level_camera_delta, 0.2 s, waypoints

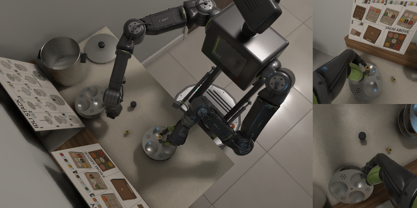R -209 1269 499, -65 69 31, 63 73 -28, 0, tips 15 36 124, 22 47 124, 6 47 123, -10 41 57, -21 41 52. L 52 1176 319, -60 79 10, 15 0 99, 4, tips 16 -34 124, 15 -60 126, 7 -45 63, -10 -43 56, -22 -42 50. Base. Camera 1349, 2 93 37, 100 -2 0

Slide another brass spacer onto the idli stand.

R500500500500500500500t504527488i496487493m499490495r500501499l500501498 L502514500500501500496t500489496i502510497m500500500r500500500l501500500 B500500500
